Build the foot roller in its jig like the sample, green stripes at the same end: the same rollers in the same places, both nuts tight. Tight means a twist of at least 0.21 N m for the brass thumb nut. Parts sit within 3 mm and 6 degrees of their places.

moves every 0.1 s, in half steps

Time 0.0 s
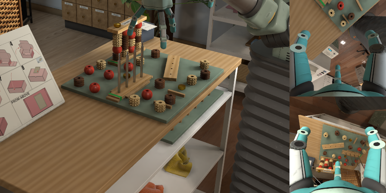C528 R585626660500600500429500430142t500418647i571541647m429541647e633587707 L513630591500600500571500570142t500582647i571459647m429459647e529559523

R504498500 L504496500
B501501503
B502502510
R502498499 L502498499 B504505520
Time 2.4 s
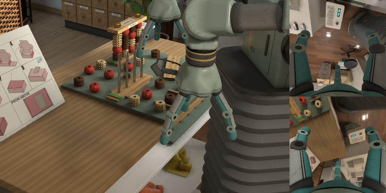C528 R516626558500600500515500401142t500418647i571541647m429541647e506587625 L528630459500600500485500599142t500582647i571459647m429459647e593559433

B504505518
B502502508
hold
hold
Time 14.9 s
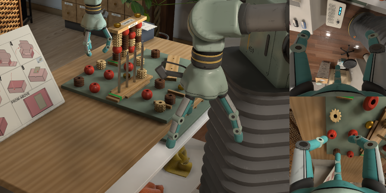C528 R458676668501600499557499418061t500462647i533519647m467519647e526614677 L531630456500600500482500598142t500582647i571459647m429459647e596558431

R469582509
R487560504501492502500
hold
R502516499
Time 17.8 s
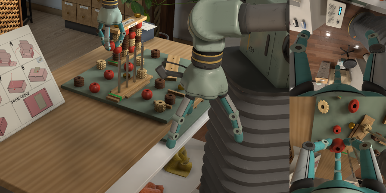C528 R473667659499600501578501438033t500475646i521512645m479512645e540608688 L531630456500600500482500598142t500582647i571459647m429459647e596558431

R614428441499468498500
R608444444499470498500
R597464452499474498500t500516494m520489490
R572488464499480498500
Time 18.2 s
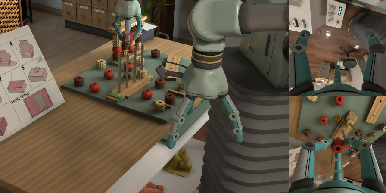C528 R492656649499600501588501453033t500475646i521512645m479512645e547606693 L531630456500600500482500598142t500582647i571459647m429459647e596558431

R545504478
R523510488t500515494i482489491m519490491
Rt500514494m518490492
Ri483490492m517490492
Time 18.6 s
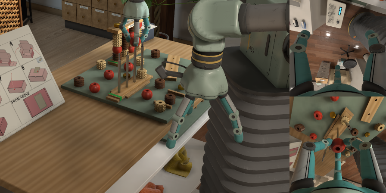C528 R497657647500600500590500457033t500475646i521513645m479512646e549606694 L531630456500600500482500598142t500582647i571459647m429459647e596558431

Rt500513494m517491492
Ri484490492
hold
R502500499
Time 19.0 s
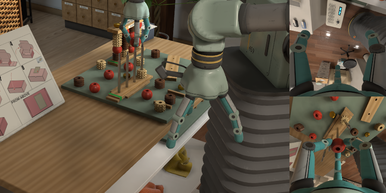C528 R497657646500600500590500457033t500475646i521513645m479513646e549606694 L531630456500600500482500598142t500582647i571459647m429459647e596558431

R501512502
R501528502t500514494i482489491m518490491
R501546502
R503564501
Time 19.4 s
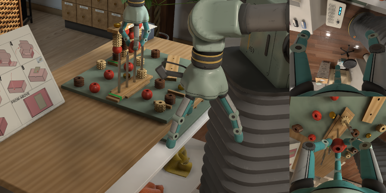C528 R497662647500600500590500457033t500475646i521513645m479512646e549607694 L531630456500600500482500598142t500582647i571459647m429459647e596558431

R503584501
R503600501
R503604501
R503596501
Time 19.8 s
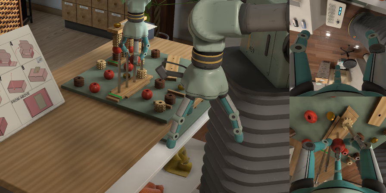C528 R497677647500600500590500457033t500475646i521513645m479512646e549611694 L531630455500600500482500598142t500582647i571459647m429459647e596558431

R502574499e491516496
R502552499
R502530499
hold
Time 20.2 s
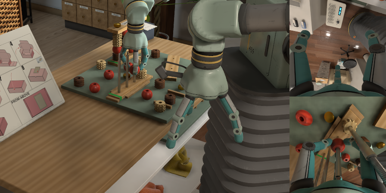C528 R497686647500600500590500457033t500475646i521513645m479512646e549614693 L531630456500600500482500598142t500582647i571459647m429459647e596558431

hold
hold
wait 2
R503494501t500507497i491495496m509495496
R504492500t500501500i499500500m501500500
